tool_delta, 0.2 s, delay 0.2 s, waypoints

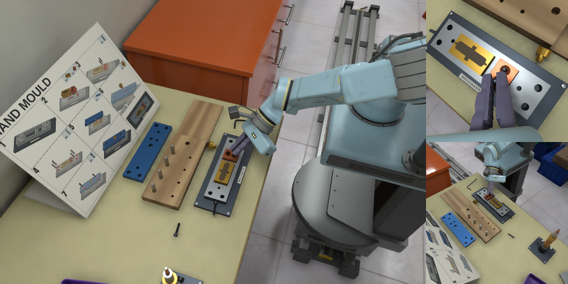R 56 719 544, -64 70 -31, -44 0 90, 4. Camera 1520, 0 79 62, 100 1 0

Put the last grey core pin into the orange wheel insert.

R493500507501499500496
